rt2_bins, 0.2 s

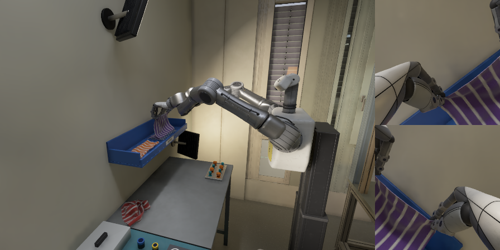R 868 -272 495, 44 9 -89, 87 19 45, 0, tips 18 46 135, 26 57 136, 5 50 135, -11 52 131. L 868 -63 493, 45 -3 -89, -89 6 -45, 0, tips 18 -45 134, 25 -56 136, 7 -52 136, -11 -51 132. Base. Camera 216 1178 831, 31 -91 -28, -95 -32 -1

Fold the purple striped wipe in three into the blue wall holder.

0 141 128 115 129 117 122 255 128 128 128 128 128 128 128 128 128 128 128 128 141 128 115 127 117 129 255 128 128 128 128 128 128 128 128 128 128 128 128 128 128 128
